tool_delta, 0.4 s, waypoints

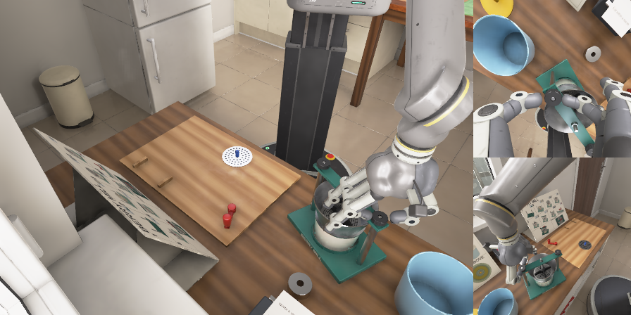R 279 541 409, 0 100 0, -99 0 15, 33, tips 0 -29 157, 30 97 175, 0 27 161, -30 97 175. Base. Camera 1461, 0 68 74, 100 1 0

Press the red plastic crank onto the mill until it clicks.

R501501491500500500500t500500501i500526483m500500499r500525484 B500500500
